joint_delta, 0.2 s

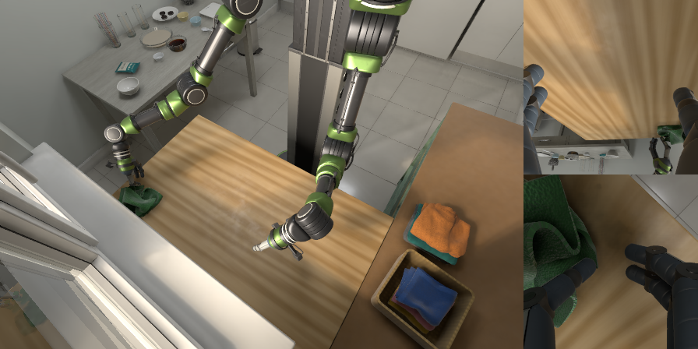R joints 29 36 49 42 -73 101, 660 -455 832, 4 3 -100, -75 -66 -5, 28, tips 0 -23 145, 12 22 146, -12 22 147. L joints 13 18 98 38 -88 163, 583 219 963, -14 -38 -91, 94 -35 0, 126, tips 0 72 146, 12 -71 147, -12 -71 147. Torso joints 659. Base. Camera 820 407 1833, -40 -35 -85, -57 82 -7

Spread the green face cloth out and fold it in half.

R490525454492514502499t500500500i500500500m500500499 L500500500500500500499t500500500i500500500m500501500
